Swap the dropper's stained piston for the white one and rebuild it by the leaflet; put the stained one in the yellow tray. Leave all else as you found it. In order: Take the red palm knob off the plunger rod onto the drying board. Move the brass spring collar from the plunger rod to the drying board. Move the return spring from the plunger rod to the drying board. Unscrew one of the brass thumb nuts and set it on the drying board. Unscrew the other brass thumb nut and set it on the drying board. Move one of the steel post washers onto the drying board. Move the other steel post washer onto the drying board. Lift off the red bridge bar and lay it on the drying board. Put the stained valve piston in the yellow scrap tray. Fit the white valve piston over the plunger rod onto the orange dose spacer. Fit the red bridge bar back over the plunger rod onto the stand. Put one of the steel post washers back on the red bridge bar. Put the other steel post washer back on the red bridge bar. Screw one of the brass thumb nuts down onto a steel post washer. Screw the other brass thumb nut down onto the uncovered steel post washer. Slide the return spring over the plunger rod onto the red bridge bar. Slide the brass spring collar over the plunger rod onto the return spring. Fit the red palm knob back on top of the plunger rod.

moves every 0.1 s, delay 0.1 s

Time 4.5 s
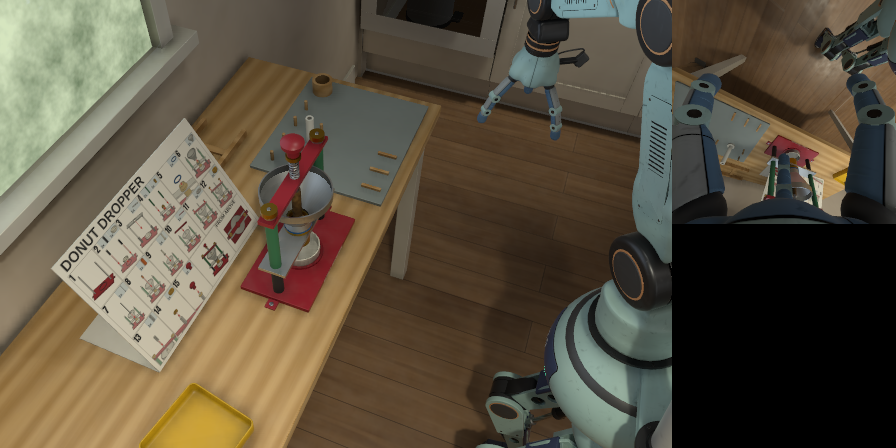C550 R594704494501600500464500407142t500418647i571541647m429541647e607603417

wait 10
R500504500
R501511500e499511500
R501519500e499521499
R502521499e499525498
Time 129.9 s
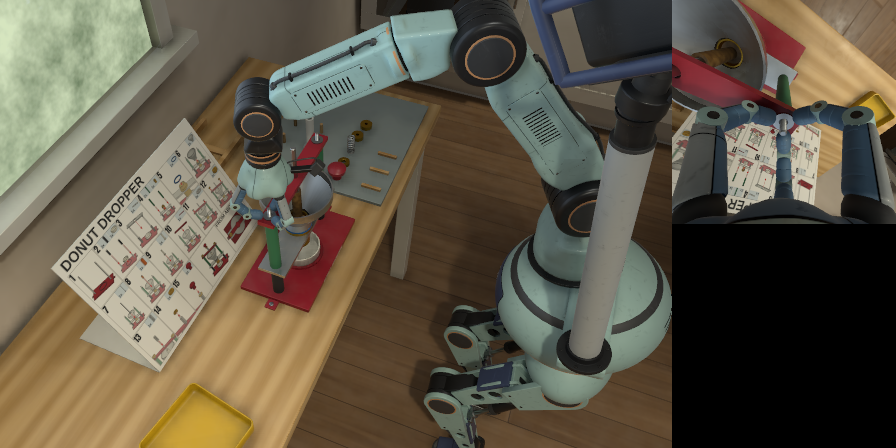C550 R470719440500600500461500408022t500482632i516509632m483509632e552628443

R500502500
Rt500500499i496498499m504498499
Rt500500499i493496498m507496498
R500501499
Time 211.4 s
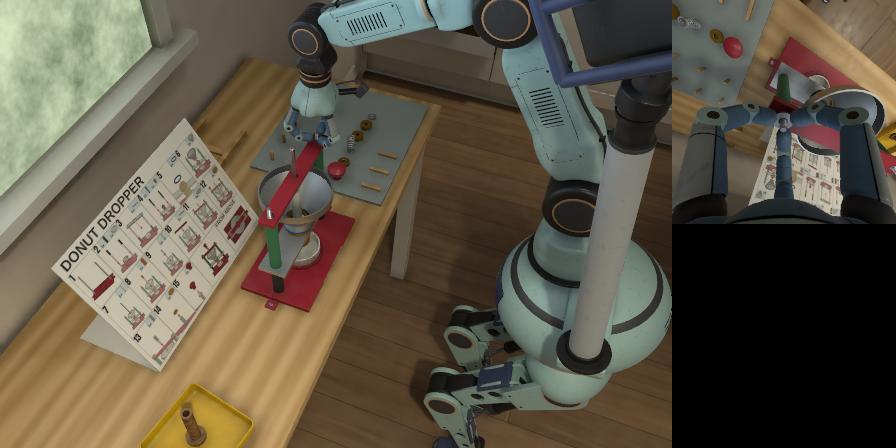C550 R492718491500600500461500408018t500482632i514508632m486508632e565622458

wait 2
Rt500505497i494496496m507496495
R500499500t500502499i497498499m503498498
R500498500t500499500i501500500m499500500
R500497500t500497500i502502500m497501500
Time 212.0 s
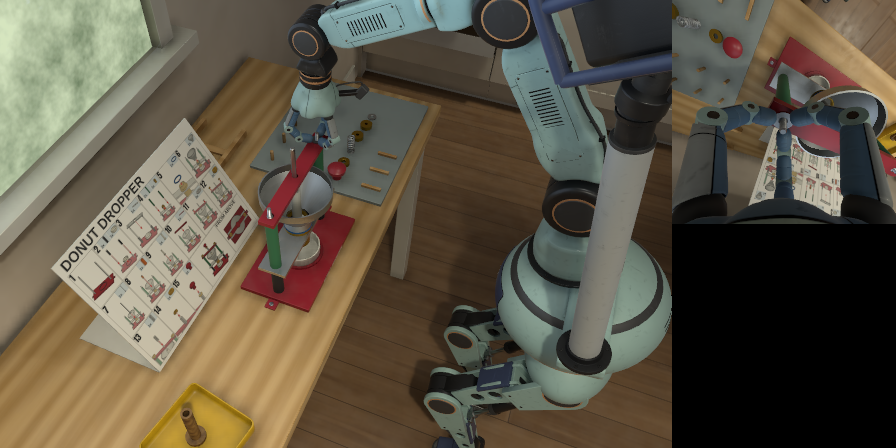C550 R492719490500600500461500408018t500482632i514508632m486508632e564623458

R500497500t500495500i505503500m495503500
Rm495503500
Ri504502500
hold
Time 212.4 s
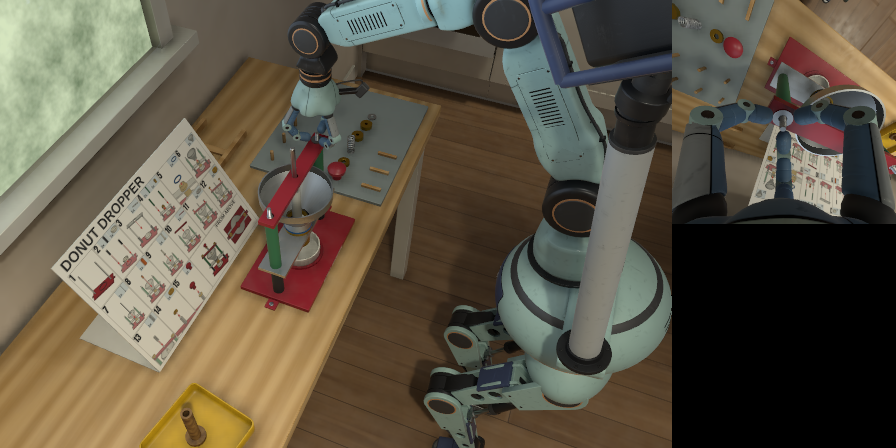C550 R492718490500600500461500408027t500477632i518510632m482510632e565622457

R500499500i501501500
R500492500
R500482501
R502472504
R504467509t500499500i501501500m499501500
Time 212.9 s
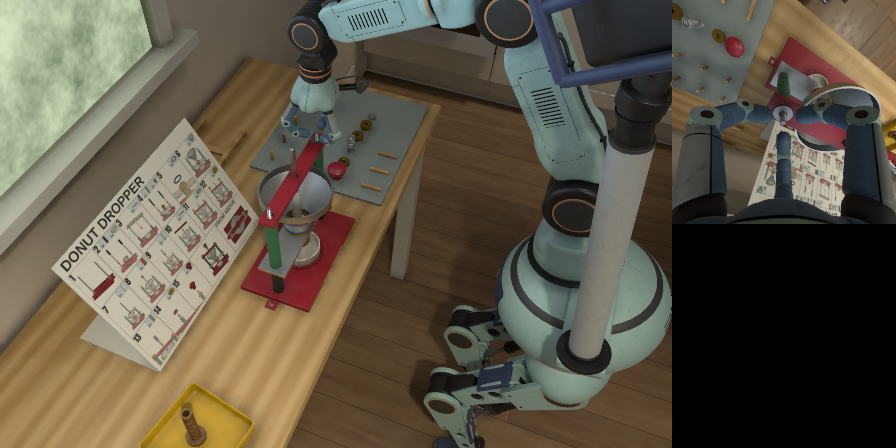C550 R492714491500600500461500408030t500477632i519511632m481511632e566622457

R508474520
R512484532
R515493542
R518498548
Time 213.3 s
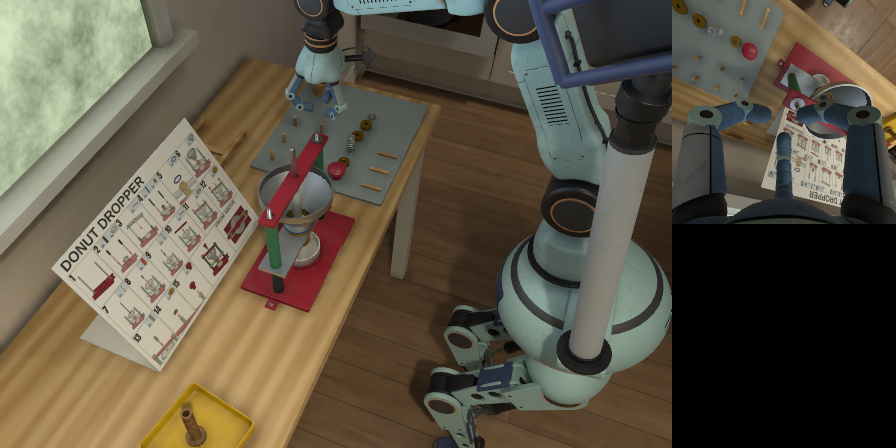C550 R495703499500600500461500408031t500476632i520512632m480512632e569620458

R519501549
R518501548501500500500
R519501549
R519503549
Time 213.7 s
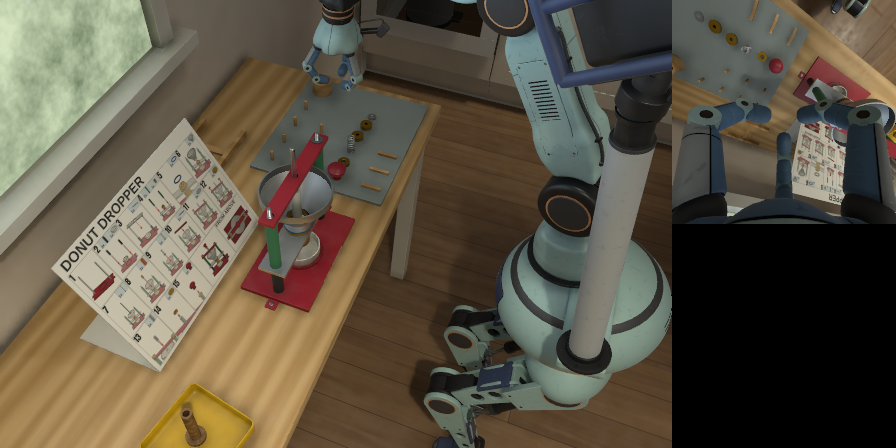C550 R503702520500600499461499408032t500476632i520512632m480512632e569623466

R519506550
R519509549
R518513546
R517517545
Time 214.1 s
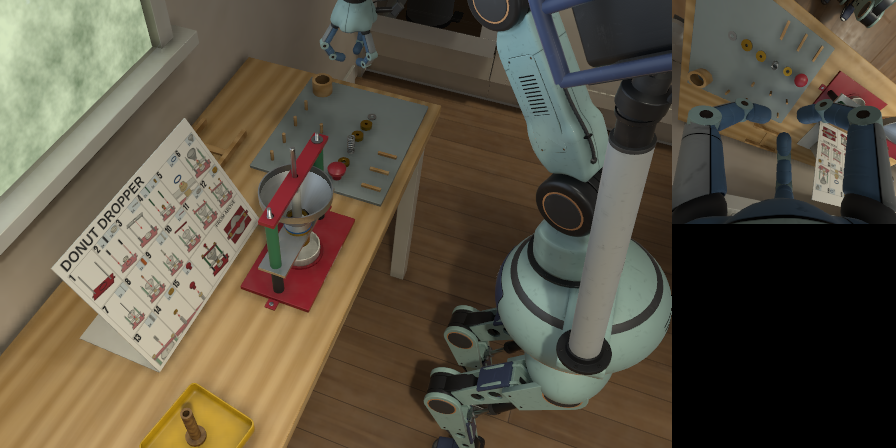C550 R511704539500600499461499408032t500476632i520512632m480512632e567628477

R516522544
R516528542
R515533537
R513537533
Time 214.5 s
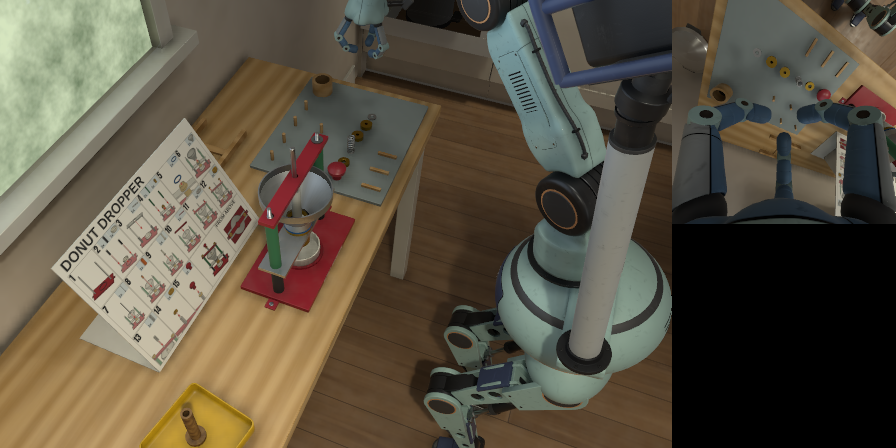C550 R519714560500600499461499408032t500476632i520512632m480512632e566637489

R511542528
R509546524
R506547518
R505550514
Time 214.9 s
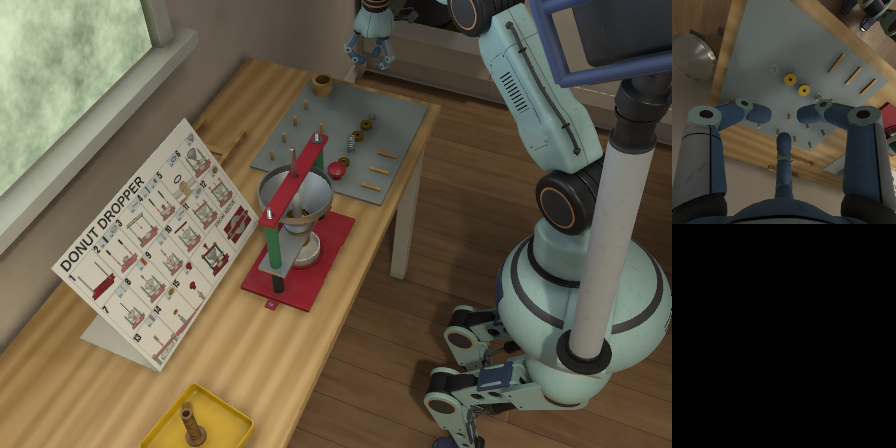C550 R524732573500600499461499408032t500476632i520512632m480512632e565647500

R504550509
R503552506
R501550504
R500546502
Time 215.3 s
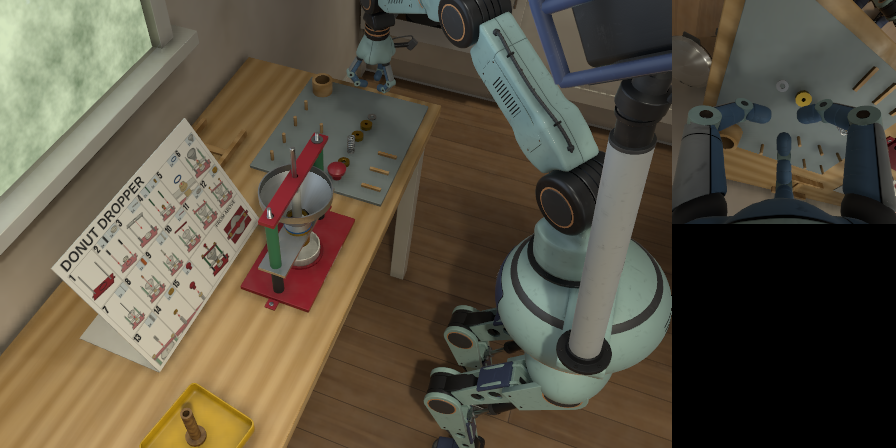C550 R526754578500600499461499408032t500476632i520512632m480512632e563658507

R500536500
R500523499
R500511500
hold
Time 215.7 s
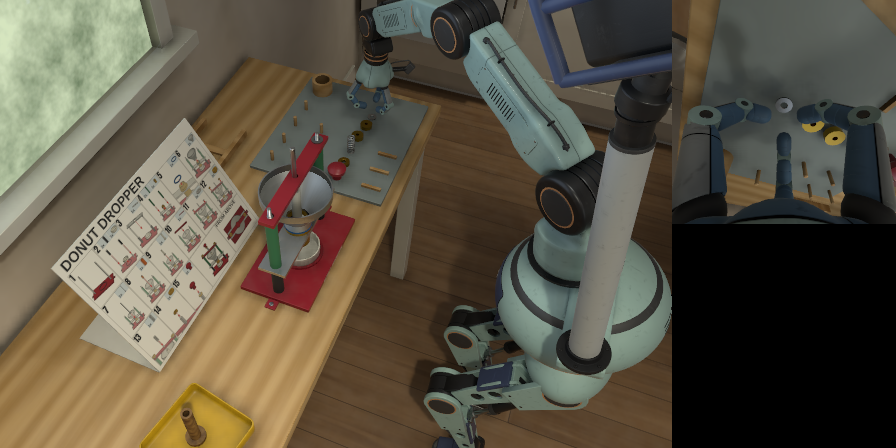C550 R526770578500600499461499408032t500476632i520512632m480512632e561666511

R500500500
hold
R500501500
R500509500
R500517499
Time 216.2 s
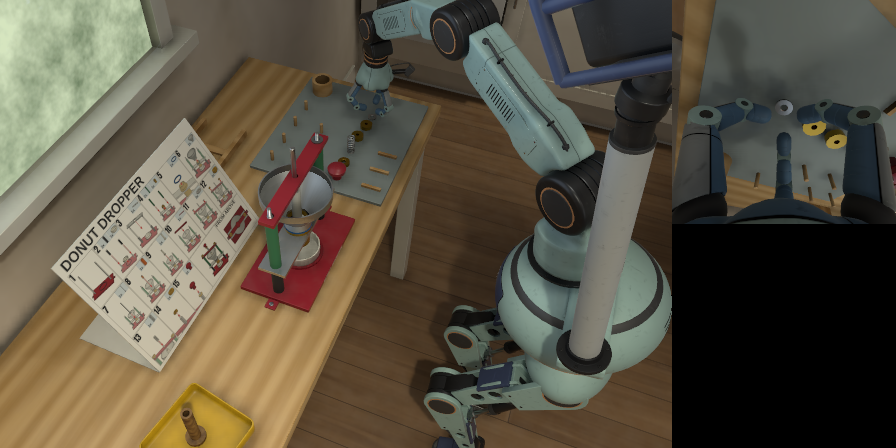C550 R526772578500600500461500408032t500476632i520512632m480512632e561667511

R500518499
R500515499
R500508500
hold
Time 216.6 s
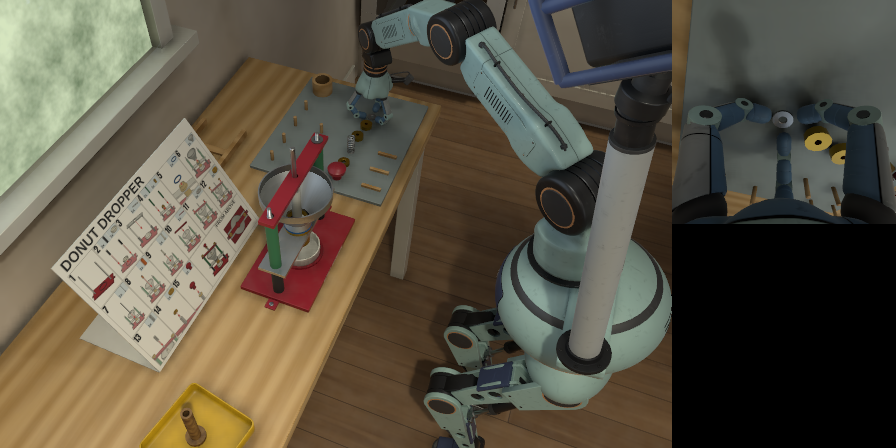C550 R526779578500600500461500408032t500476632i520512632m480512632e560671512

hold
Rt500505501i497497501m504498501
R500502500
Ri496497500
R500502500t500504500i496498500m504497500
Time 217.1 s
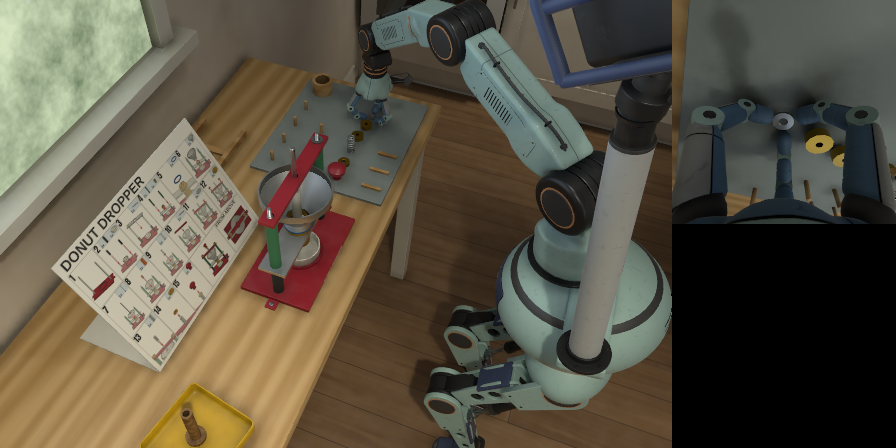C550 R526779578500600500461500408026t500480632i519511632m482511633e560671512

Ri496498500m504497500
R500501499t500503500i496498500m504497500
Rt500498500i496498500m500500501
R500502500t500501499i498499498m503499498
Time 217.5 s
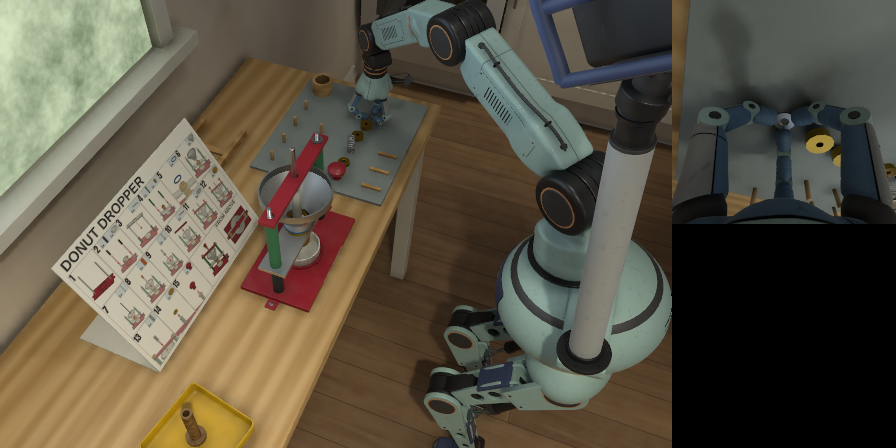C550 R526779578500600500461500408018t500483632i515508632m485508633e560671512

Rt500502498i496498497m505498497
hold
R501501500
hold
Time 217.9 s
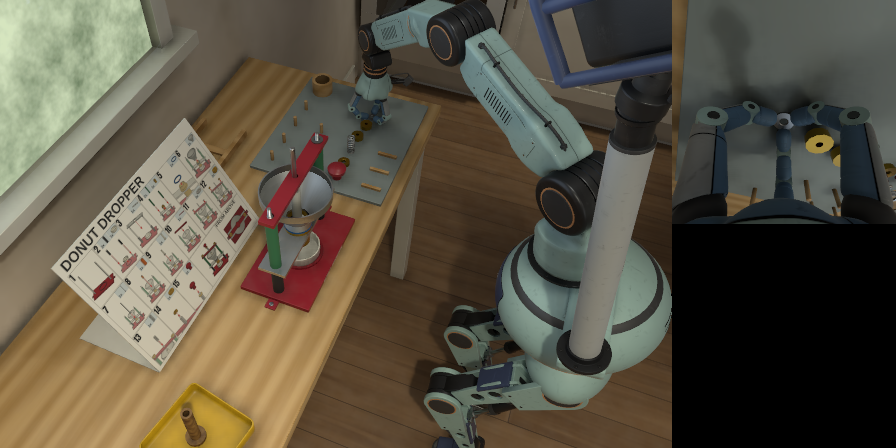C550 R526779578500600500461500408018t500483632i515508632m485508632e560671512

hold
R500501500i495498497m505497497
Rt500504498i494497497
R500497500i494497496m506496496
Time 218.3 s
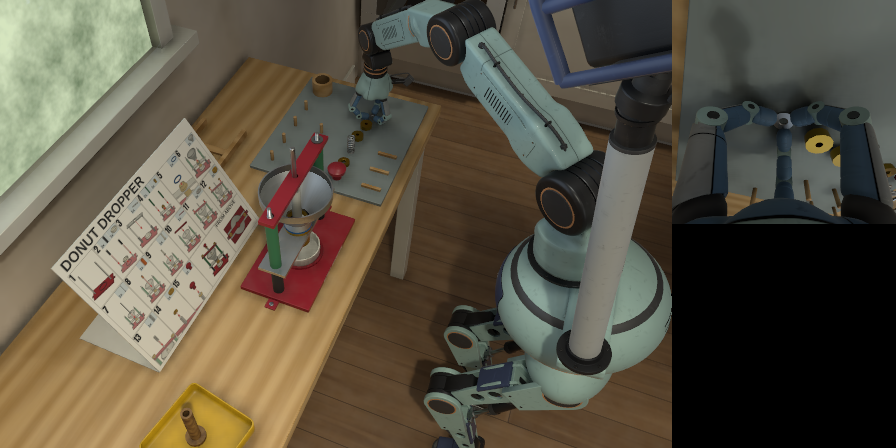C550 R526779578500600500461500408018t500482632i515508632m486508632e560671512

R500489500
R500477500t500506497i493496495m507495495
R500468500
R500459500
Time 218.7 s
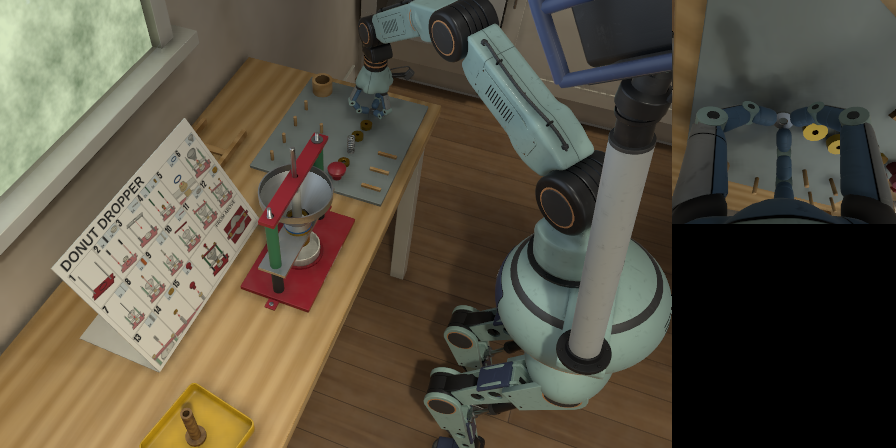C550 R526774578500600500461500408018t500482632i514508632m486508632e561668511

R500451500
R500445499
R499444498
R498446496
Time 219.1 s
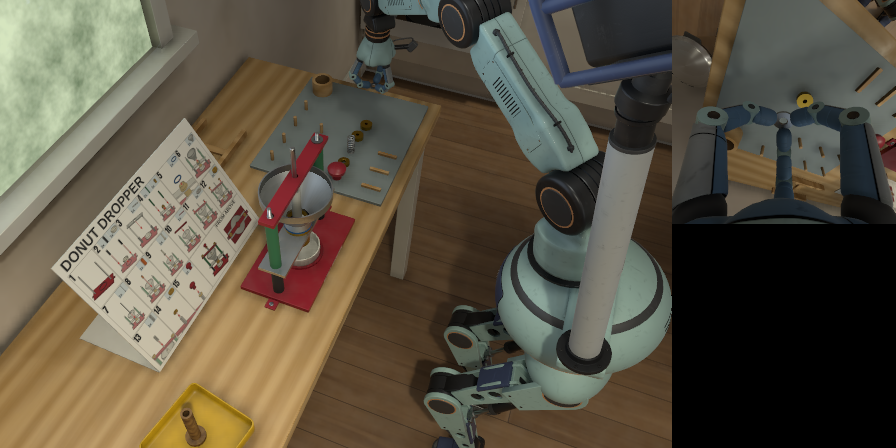C550 R526750578500600500461500408018t500482632i514508632m486508632e563657506

R497445493
R496447489
R493447484
R491449479
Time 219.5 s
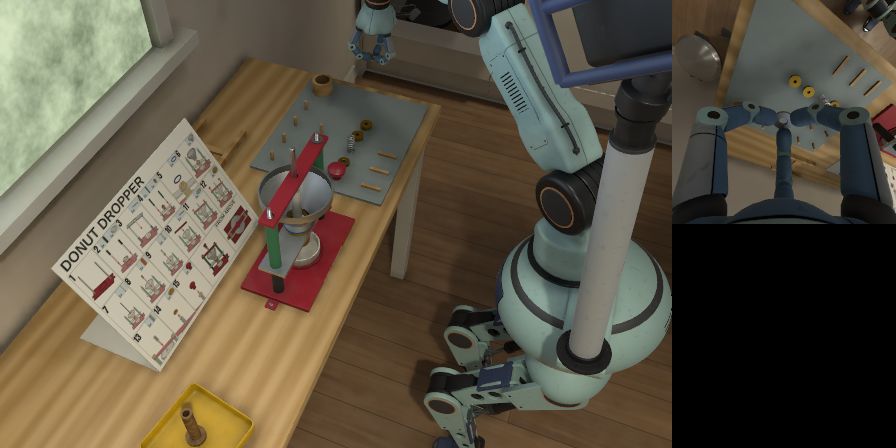C550 R525726574500600500461500408018t500482632i514508632m486508632e566647500

R489453474
R488458468
R485463463
R484469459
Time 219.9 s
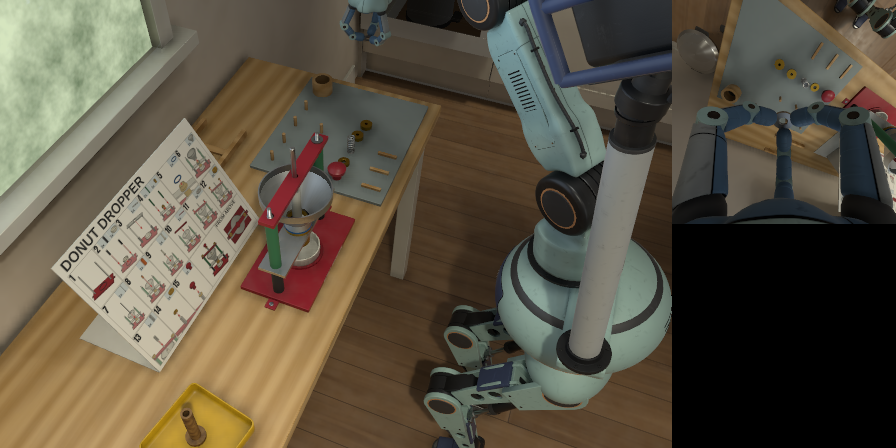C550 R520706561500600500461500408018t500482632i514508632m486508632e567637490

R482475455
R481480452
R480485450t500506495i493495495
R480490450
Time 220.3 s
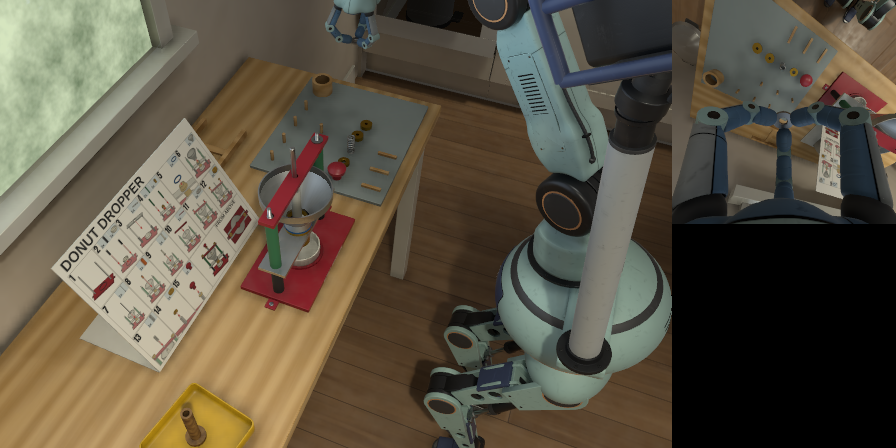C550 R512696541500600501461501408018t500482632i514508632m486508632e568628477

R480494449
R480497449
R479499449
R479499448
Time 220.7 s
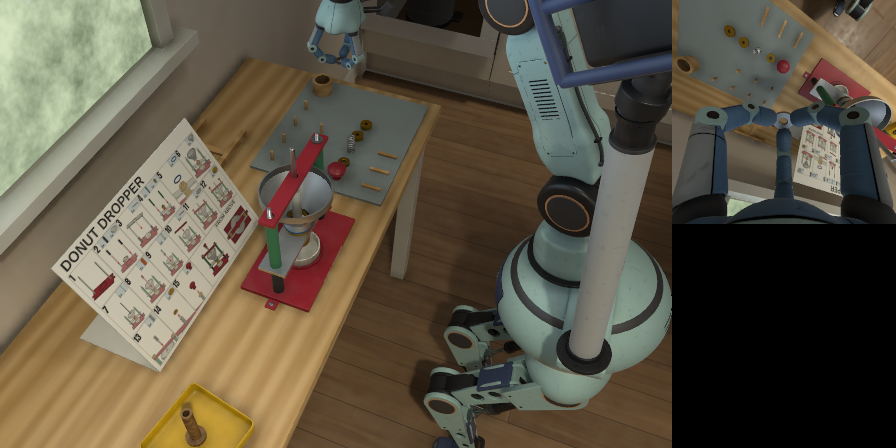C550 R502694519500600501461501408018t500482632i514508632m486508632e569622466

R480499448
R480500449
R479500448
R479500448
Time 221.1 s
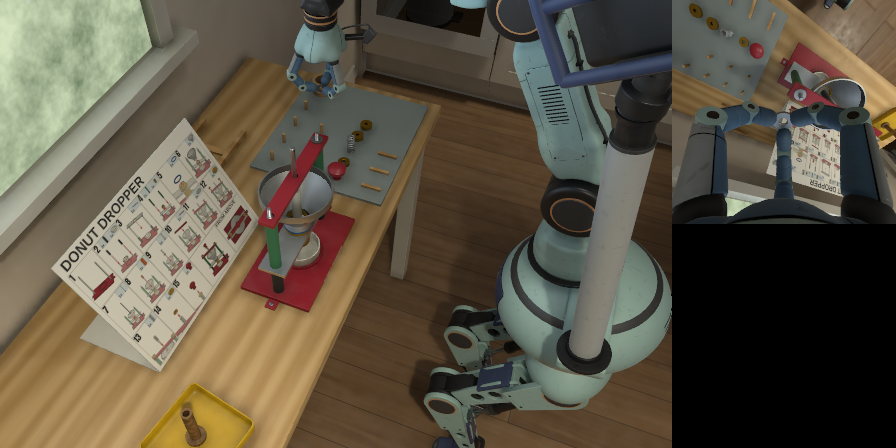C550 R493693496500600501461501408018t500482632i514508632m486508632e570620457

R480500449
R480500449
R479500448
R479500449
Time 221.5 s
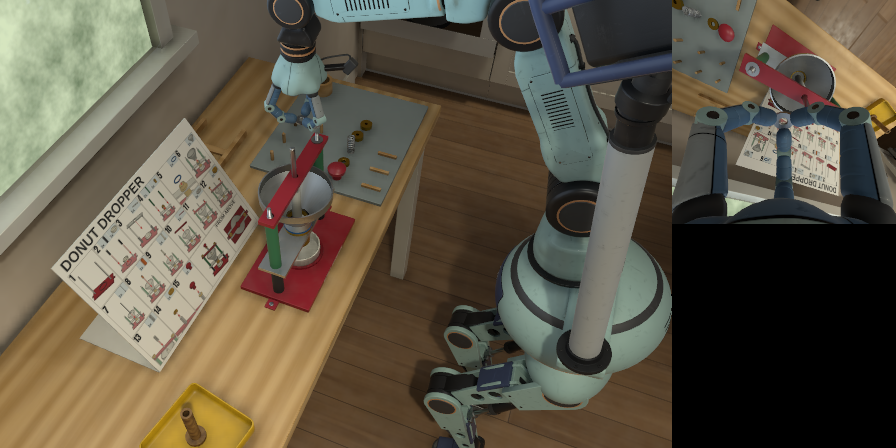C550 R484693474500600501461501408018t500482632i514508632m486508632e568620452

R480500448
R480501449
R481503451499500500500
R484510459
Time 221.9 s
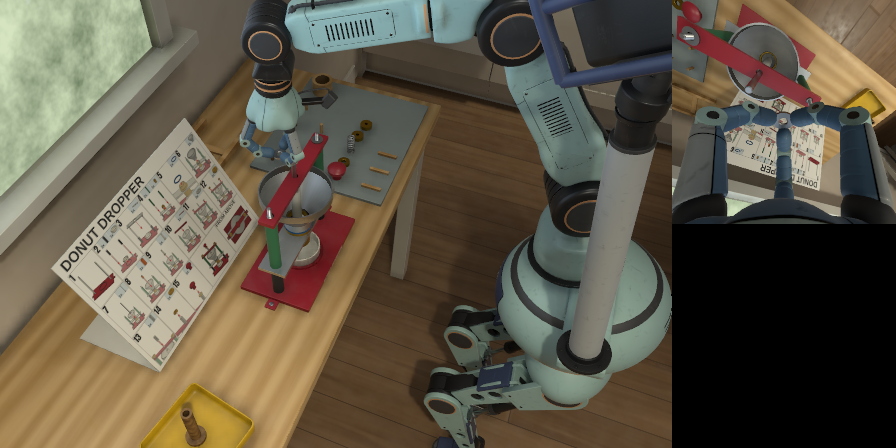C550 R476694454500600501461501408018t500482632i514508632m486508632e562622446

R489522471
R494527485
R497526494
R499519499
